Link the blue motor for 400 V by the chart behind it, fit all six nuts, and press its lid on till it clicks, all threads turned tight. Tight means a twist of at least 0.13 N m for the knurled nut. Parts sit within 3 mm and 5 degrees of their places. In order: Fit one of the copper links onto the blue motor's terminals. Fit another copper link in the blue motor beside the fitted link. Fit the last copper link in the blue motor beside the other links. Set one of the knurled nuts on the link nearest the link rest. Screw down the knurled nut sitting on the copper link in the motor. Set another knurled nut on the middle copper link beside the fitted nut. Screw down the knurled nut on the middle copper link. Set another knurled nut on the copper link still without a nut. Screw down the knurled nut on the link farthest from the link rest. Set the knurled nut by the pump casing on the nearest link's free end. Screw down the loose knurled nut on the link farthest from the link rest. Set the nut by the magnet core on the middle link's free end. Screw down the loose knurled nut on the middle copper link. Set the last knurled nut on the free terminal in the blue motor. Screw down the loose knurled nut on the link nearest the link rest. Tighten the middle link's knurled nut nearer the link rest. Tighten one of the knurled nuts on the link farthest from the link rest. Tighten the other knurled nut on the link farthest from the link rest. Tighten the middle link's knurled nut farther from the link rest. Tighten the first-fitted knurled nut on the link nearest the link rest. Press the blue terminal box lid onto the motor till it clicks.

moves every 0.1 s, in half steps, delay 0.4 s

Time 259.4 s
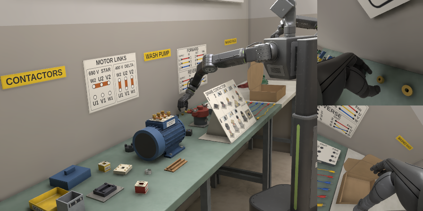C514 R715544824500600500451500587081t513490603i518589604m503590605r489590602l476588586e800519793 L541644786500600500592500539020t513483605i512438605m505464562r492466555l482467550e584560734

hold
hold
Lt500494500i500504500
hold
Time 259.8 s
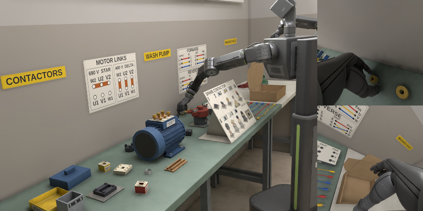C514 R715544824500600500451500587081t513490603i518589604m503590605r489590602l476588586e800519793 L540649786500600500592500539020t513483605i512438605m505464562r492466555l482467550e586563735

Li500504500
Lt500495500i500504500
Lt500496500i500504500
Lt500496500i500504500
Lt500495500i500504500
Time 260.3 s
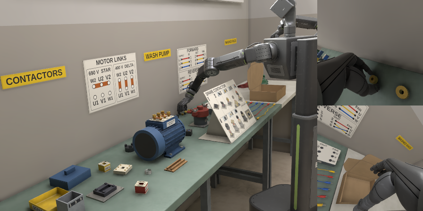C514 R715544824500600500451500587081t513490603i518589604m503590605r489590602l476588586e800519793 L540649786500600500592500539013t513478605i513442605m505464562r492466555l482467550e586564735

Lt500495500i501504500
Lt500498499i500502499
Lt500494498i501507498m500500499r500500499l500500499
Lt501489496i502511496m500500497r500500497l501500498
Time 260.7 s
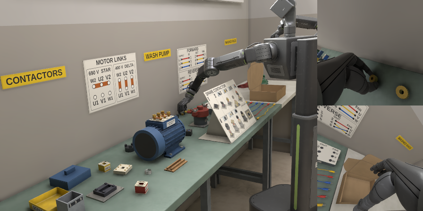C514 R715544824500600500451500587081t513490603i518589604m503590605r489590602l476588586e800519793 L540649786500600500592500539007t513474605i513445605m505464562r492466555l482467550e586564735

Lt501488496i502512496
L504490497t501488496m500500497l501499498
L507472495m500500497r500500498l501500498
L516448487r500500498
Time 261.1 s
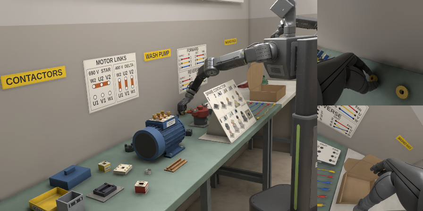C514 R715544824500600500451500587081t513490603i518589604m503590605r489590602l476588586e800519793 L540649786500600500592500539005t513472604i513447605m505464561r492466554l482467549e586564735

L533426475m500500497r500500498l500500498e463436457
L542408468500508500500e458422437
L540394468500524500500m500500497r500500498l500500498e459418427
L531386475500540500500e464422418
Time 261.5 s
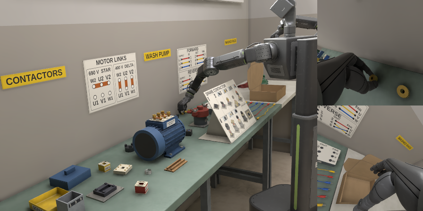C514 R715544824500600500451500587081t513490603i518589604m503590605r489590602l476588586e800519793 L541645786500600500592500539004t513472604i513447605m505464557r492466552l483467546e584561733

L520382483500550498500e473426415
L513390490500550498500m500499499r500499498l500499499e481438426
L507406495500544498500
L504434497500532500500
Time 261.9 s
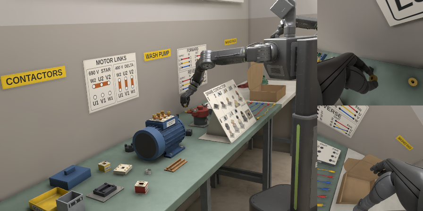C514 R715544824500600500451500587081t513490603i518589604m503590605r489590602l476588586e799520793 L547629781499600500596501529004t513472604i513447605m505463554r492466549l482467544e577548722

L502464498
hold
L500494498
hold
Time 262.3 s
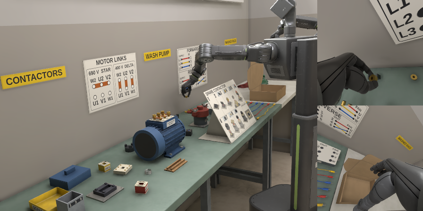C514 R715544824500600500451500587081t513490603i518589604m503590605r489590602l476588586e799519793 L549613780500600501600500504005t513472604i513447605m505463553r492465548l482466543e574539711

hold
hold
hold
L502498500
hold
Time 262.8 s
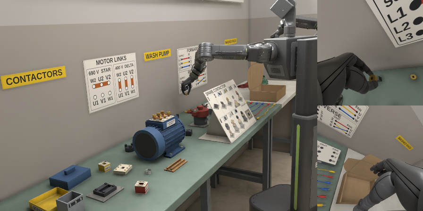C514 R715544824500600500451500587081t513490603i518589604m503590605r489590602l476588586e799519793 L549612780500600500600500501005t513472604i513447605m505463553r492465548l482466543e574538709

hold
L502498498
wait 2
B499501500
B497505500
B494510500
B491516500
B487521500
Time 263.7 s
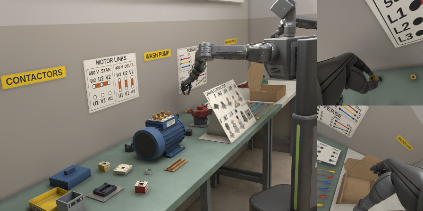C514 R715544824500600500451500587081t513490603i518589604m503590605r489590602l476588586e799519793 L549612780500600500600500501005t513472604i513447605m505463553r492465548l482466543e574538709

B484527500
B481531500
B478536500
B475540500
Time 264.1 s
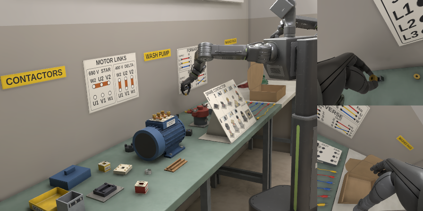C514 R712544818500600500451500587081t513490603i518589604m503590605r489590602l476588586e796520787 L545611774500600500600500501005t513472604i513447605m505463553r492465548l482466543e571538703

B473545500
B471548500
B469552500
B467555500
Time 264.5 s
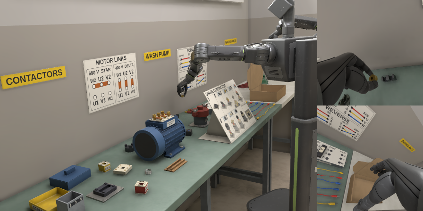C514 R703544803500600500451500587081t513490603i518589604m503590605r489590602l476588586e788520771 L537611759500600500600500501005t513472604i513447605m505463553r492465548l482466543e562538688

B465558500
B464559500
B463561500
B462563500
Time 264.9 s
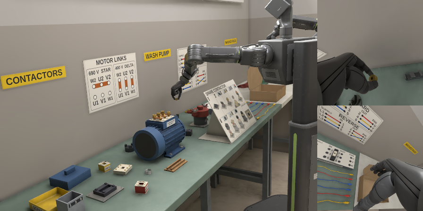C514 R690544780500600500451500587081t513490603i518589604m503590605r489590602l476588586e775520749 L524612737500600500600500501005t513472604i513447605m505463553r492465548l482466543e550538665

B461564500
B461564500
B462564500
B462564500
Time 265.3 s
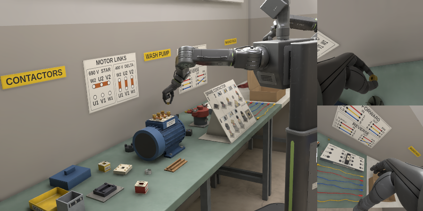C514 R677544757500600500451500587081t513490603i518589604m503590605r489590602l476588586e760520723 L511611713500600500600500501005t513472604i513447605m505463553r492465548l482466543e535538639

B462563501
B463561501
B465559500
B466556500
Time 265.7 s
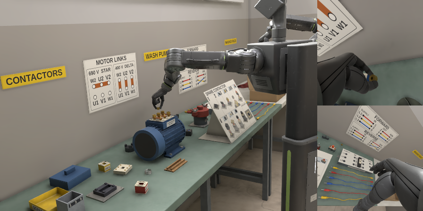C514 R662544729500600500451500587081t513490603i518589604m503590605r489590602l476588586e744519695 L496611685500600501600500501005t513472604i513447605m505463553r492465548l482466543e519538611

B467553500
B469550500
B472547500
B474543500
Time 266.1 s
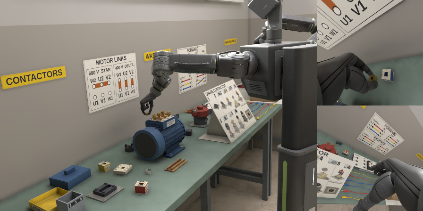C514 R645544699500600500451500587081t513490603i518589604m503590605r489590602l476588586e730519669 L479612656500600501600500501005t513472604i513447605m505463553r492465548l482466543e504538585

B477539500
B479535500
B482530500
B485524500
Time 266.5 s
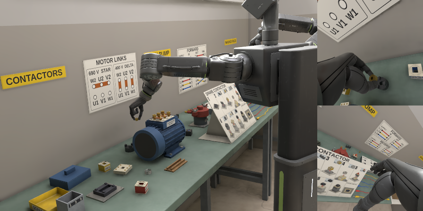C514 R633544679500600500451500587081t513490603i518589604m503590605r489590602l476588586e718519648 L467612635500600501600500501005t513472604i513447605m505463553r492465548l482466543e493538564

B489519500
B492514500
B495508500
hold
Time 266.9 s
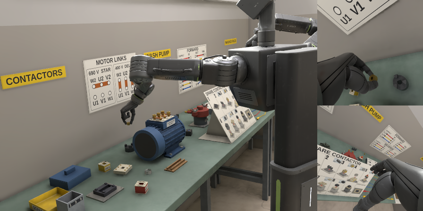C514 R625544665500600500451500587081t513490603i518589604m503590605r489590602l476588586e711519635 L460612621500600501600500501005t513472604i513447605m505463553r492465548l482466543e486538551

hold
hold
hold
hold
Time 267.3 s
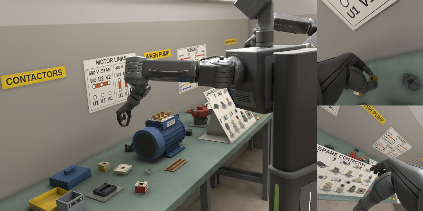C514 R623544661500600500451500587081t513490603i518589604m503590605r489590602l476588586e708519631 L457612617500600501600500501005t513472604i513447605m505463553r492465548l482466543e483538547

L499496496
L502478498500506500500
L504454499500512500500t502488496m500500499r500499499l500499499
L512424500500520500500
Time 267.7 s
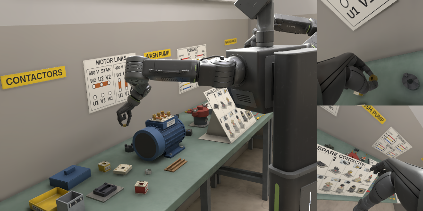C514 R624544662500600500451500587081t513490603i518589604m503590605r489590602l476588586e709519631 L458612618500600500600500501005t513472604i513447605m505463553r492465548l482466543e483538547

L526402500500526500500
L553400502500530500500
L578410505500532500500e504462473
L600430507500532500500e508452489
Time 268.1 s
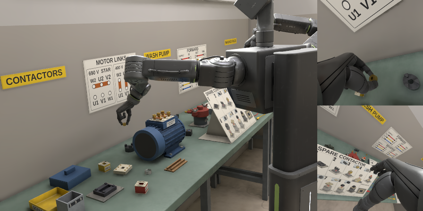C514 R624544662500600500451500587081t513490603i518589604m503590605r489590602l476588586e709519631 L458608618500600500600500497005t514472604i513447605m505463553r492465547l482465543e483536544

L615450509500532500500e508456501
L625464510500532500500e509456509
L627472509498534500500e513454520
L629480509498534498500e517448530
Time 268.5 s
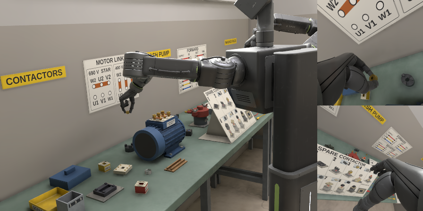C514 R624544661500600500451500587081t513490603i518589604m503590605r489590602l476588586e709519631 L467592619500600501598501481005t514472604i513447605m505463552r492465547l482465542e484530539

L627490509498534498500e520448539
L616520507500532498500e515468544
L598550506500532498500e509492547
L565566502500526498500
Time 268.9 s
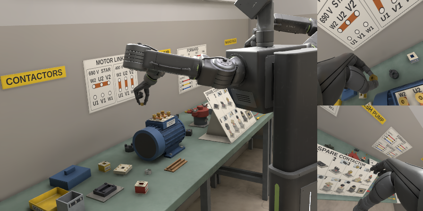C514 R624544662500600500451500587081t513490603i518589604m503590605r489590602l476588586e708519631 L489586621499600501592501460005t514472604i513447605m505463552r492465547l482465542e485523541

L535566501500520498500t500489496r499499500
L514546498
hold
hold
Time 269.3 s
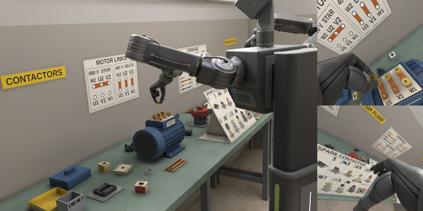C514 R624544662500600500451500587081t513490603i518589604m503590605r489590602l476588586e708519631 L504590622499600500584501446005t514472604i513447605m505463552r492465547l482465542e487520548

hold
hold
L500500498
hold
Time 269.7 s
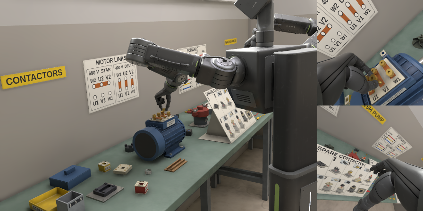C514 R624544662500600500451500587081t513490603i518589604m503590605r489590602l476588586e709519631 L507597622500600500581500441005t514472604i513447605m505463552r491464547l482465542e487522550

hold
L498500498
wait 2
Lt499489497i502512497
hold
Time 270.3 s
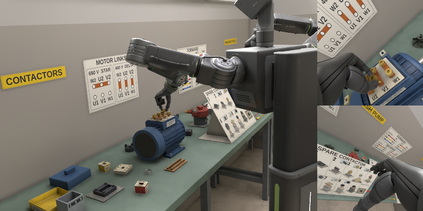C514 R624544662500600500451500587081t513490603i518589604m503590605r489590602l476588586e709519631 L507597622500600500581500441005t514472604i513447605m505463552r491464547l482465542e487523550

hold
hold
L502502498
L504506497
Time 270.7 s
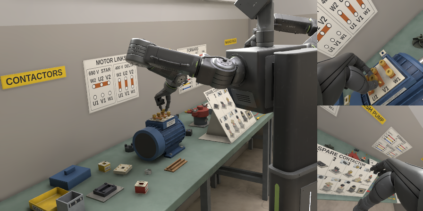C514 R624544662500600500451500587081t513490603i518589604m503590605r489590602l476588586e709519631 L507597622500600500581500441005t513472604i513447605m505463552r491464547l482465542e487523550

L504510497
L503512495
L501510496
L500510498t502488496
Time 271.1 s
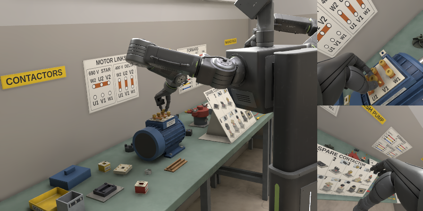C514 R624544662500600500451500587081t513490603i518589604m503590605r489590602l476588586e709519631 L507598622500600501581500441005t512472604i513447605m505463552r491464547l482465542e487523550

L500508498
L500508498
L502506498500496500500
L502506498500482500500
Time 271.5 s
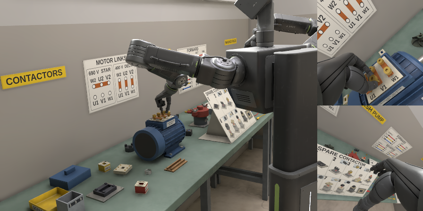C514 R624544662500600500451500587081t513490603i518589604m503590605r489590602l476588586e709519631 L507600622500600500581500441005t513472604i513447605m505463552r491464547l482465542e487524551

L502504498500468500500e512492537
L502504498500458500500e520480550
L502504500500454500500e527472557
L502504500500454500500e531468556
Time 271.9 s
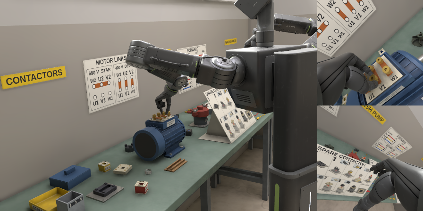C514 R624544662500600500451500587081t513490603i518589604m503590605r489590602l476588586e709519631 L507601622500600500584500445005t513472604i513447605m505463552r491464547l482465542e487525552

L502502498500454500500e532468554
L501502496500454500500e534468552
L502502498500454500500e536470551
L502504498500454500500e538472551
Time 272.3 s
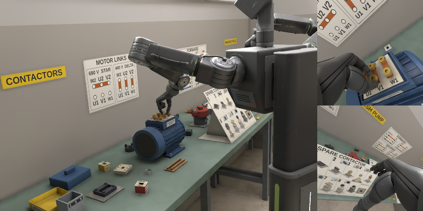C514 R624544662500600500451500587081t513490603i518589604m503590605r489590602l476588586e708519631 L507602622500600500595500468005t513472604i513447605m505463552r491464547l482465542e490521560

L502502498500458500500e535476543
L500498498500514500500e490510487
L500498498t504489497i501513496
hold
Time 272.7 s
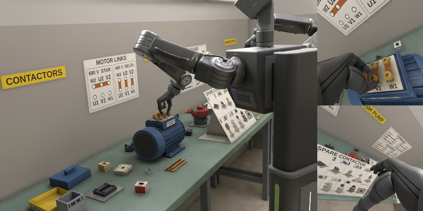C514 R624544662500600500451500587081t513490603i518589604m503590605r489590602l476588586e709519631 L507602622500600501600500490005t511472604i514447606m505463552r491464547l482465542e496516568

hold
hold
hold
L500500500500542500500t503495499i501506498
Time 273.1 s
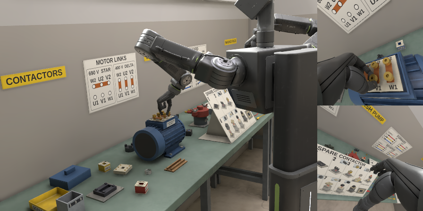C514 R624544662500600500450500587081t513490603i518589604m503590605r489590602l476588586e709520631 L507602622500600500599500485005t512472604i513447605m505463552r491464547l482465542e495516566

L500500498500586500500t503493498i501508497m500500501l500500501
L502500498500620500500t503492498i501509497e449534388
L501500496502632500500t502490497i501510497e441574359
L499500496502636500500t501489496i502512496e445600348
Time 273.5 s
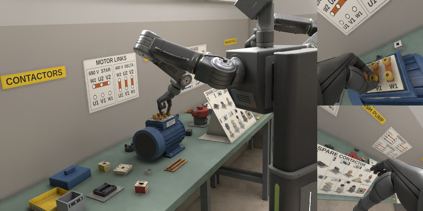C514 R624544662500600500451500587081t513490603i518589604m503590605r489590602l476588586e708520631 L507602622500600500598500480005t512472604i513447606m505463552r491464547l482465542e494517565

L497498496502636502500i502513496e461604358
L498498498502634502500t501491497e480592390
L498498498504632501500l500500499
L498498498504626499500
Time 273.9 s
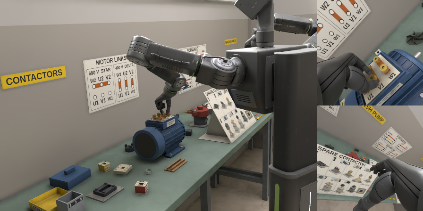C514 R624544662500600500450500587081t513490603i518589604m503590605r489590602l476588586e709520631 L507602622501600499562498422004t514471604i513446605m505463553r491464547l481465543e485525545

L498498500504622499500e497528494
L498498500504622499500
L500498500504628497500t499491497
L502498502501634496500
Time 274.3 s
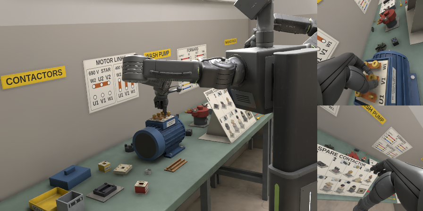C514 R624544662500600500451500587081t513490603i518589604m503590605r489590602l476588586e708520631 L507602622499600498491498400004t515471604i513446605m505463553r491464547l481465543e483536531

L504498501501638496500e504520592
L504498501499638496500t497492498e510508610
L506498499499638496500e518496621
L506496499499610496500e521484600
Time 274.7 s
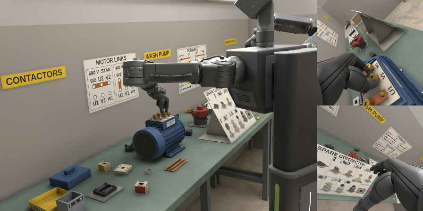C514 R624544662500600500451500587081t513490603i518589604m503590605r489590602l476588586e709519631 L506602622498600500423498437004t516470604i513446605m505463553r491464547l481465542e482541536

L504496499499570496500
hold
hold
hold
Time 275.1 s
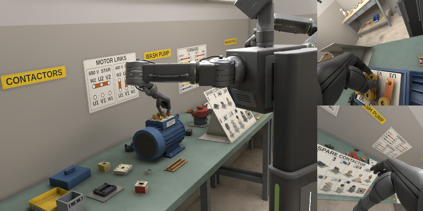C514 R624544662500600500451500587081t513490603i518589604m503590605r489590602l476588586e709519631 L507602623500600501400500502004t514471604i513447605m505463553r491464547l481465542e484541552

L502498498
hold
hold
L504498497
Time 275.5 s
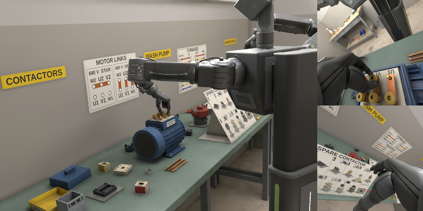C514 R624544662500600500451500587081t513490603i518589604m503590605r489590602l476588586e708520631 L507602623500600501401500510005t514472605i513447605m505463553r491464547l481465542e485540556

Lt498490496i502513495
hold
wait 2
R500500498 Li502511497
L504496499t500494499i501505499
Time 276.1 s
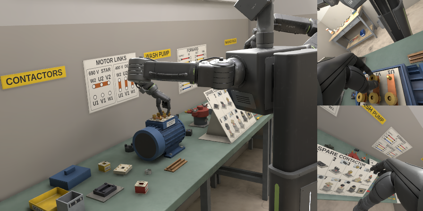C514 R624544662500600500451500587081t513490603i518589604m503590605r489590602l476588586e708520631 L507602623500600501401500510005t513472605i513448605m505463553r491464547l481465542e485540556

L504494499500494500500t501500500i500499500
L504496499500454500500t500501500
L502496500500410500500t500501500i500498500e485492427
L502498498500374500500t499501500i500498500
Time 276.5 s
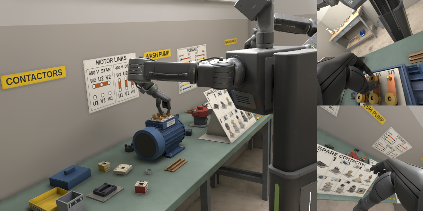C514 R624544662500600500451500587081t513490603i518589604m503590605r489590602l476588586e708520631 L507602623500600501401500510005t513473604i513448605m505463553r491464547l481465542e485540556

L501498496500360498500i500498500
L501498496502358498500t500501499i499500500
L501498496502362498500t500502499m500500501r500500501l500500501
L504498497504368497500t500502500i500499500m500501504r500502503l501501503e501486439
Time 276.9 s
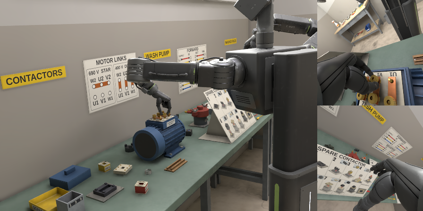C514 R624544662500600500450500587081t513490603i518589604m503590605r489590602l476588586e708520631 L507602623499600500402499481009t513476605i513446605m505463553r491464547l481465542e483539547

L506496499504376497500m500500502e500506460
L506496499504378497500m500500502l501501503e499528480
L502496500504370499500m500500503r500500502l501501502
L498494502504358501500i500499500m500500504r500500503l500501503
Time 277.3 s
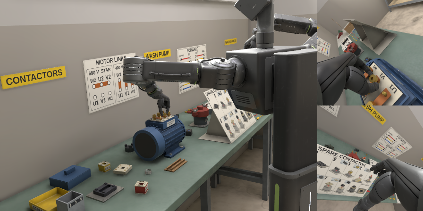C514 R624544662500600500451500587081t513490603i518589604m503590605r489590602l476588586e708520631 L507602622498600498452498412011t513477604i512445605m505463554r491464548l481465543e483536533

L499492504506352501500m500500504e502500581
L501494504506350501500m500500502e509472614
L503498504504352501500m500500502r500500502l501500501e530420647
L502498502500352502500l501500501e566366674
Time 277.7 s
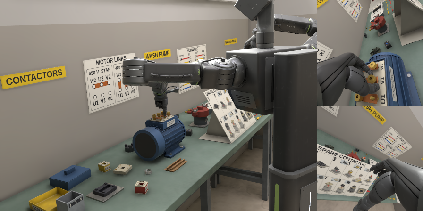C514 R624544662500600500451500587081t513490603i518589604m503590605r489590602l476588586e708520631 L508602622500600497512497401013t513478605i513443605m506463557r491466551l482467546e482540533

L498496498499352504500m500500502l501500501e597348674
L493492495497366507500l500500501e602372645
L493490495499408506500e576422592
hold
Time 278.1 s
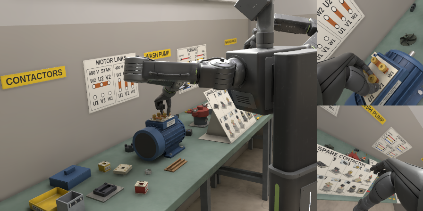C514 R623544662500600500451500587081t513490603i518589604m503590605r489590602l476588586e708520631 L509603623503600501587497450013t513478605i513442605m506464561r491466554l482467549e486530553

hold
hold
hold
Lr500501501
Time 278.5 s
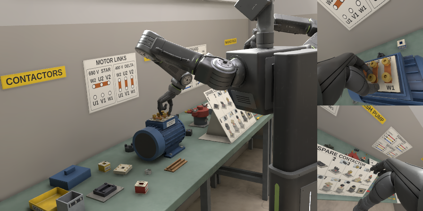C514 R624544662500600500451500587081t513490603i518589604m503590605r489590602l476588586e708520631 L508602623500600501600500506013t513478605i513442605m506464562r491466554l482467550e499514571

hold
Lt500495500i500503501
L497498496e504492501
L495500495t500495500i500504500e509488505
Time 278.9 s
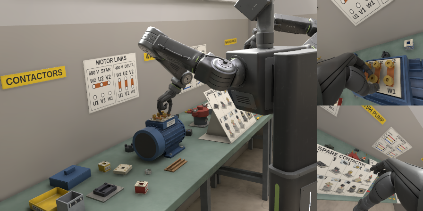C514 R624544662500600500450500587081t513490603i518589604m503590605r489590602l476588586e708520631 L507602622500600501600500508013t513478605i513443605m506464562r491466554l482467550e499514572

Lt499495500i500507500e513484506
L499500496500518500500t499499500i500507500
L500500498500560500500t500497499i500503499
L499500496500602500500t501492497i501507497m500500499r500500499e456508424
